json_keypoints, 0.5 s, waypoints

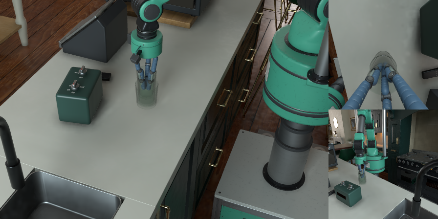R 521 439 81, 0 0 -100, 74 67 0, 17. Camera 27 1616 1024, 26 -73 -63, -93 -36 3
{"arm": {"points": [520.9, 438.9, 200.8, 507.2, 426.8, 80.7, 534.7, 451.6, 80.8]}}

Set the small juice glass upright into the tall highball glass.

{"arm": {"points": [520.3, 438.8, 202.3, 509.5, 429.4, 82.2, 530.9, 448.6, 82.3]}}
